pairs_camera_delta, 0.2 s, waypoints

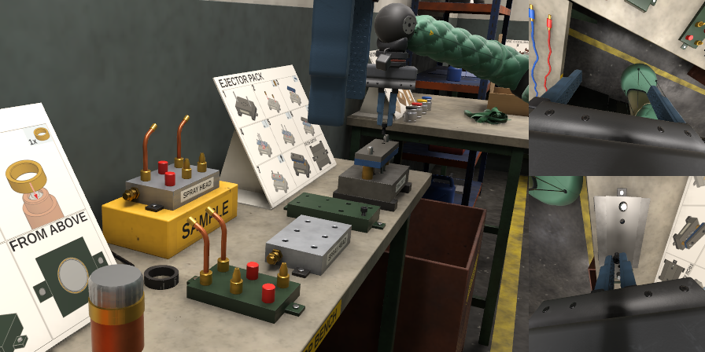R 271 -126 1250, -5 96 27, -98 -9 16, 11. L 53 -58 382, -4 96 28, 27 -26 93, 110. Camera 403, 4 -96 -28

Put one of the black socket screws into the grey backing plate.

R: position x=+11 y=-3 z=+39 rotation rx=+0.9 ry=+0.8 rz=+0.1 grip=-10 | L: position x=+0 y=+0 z=+0
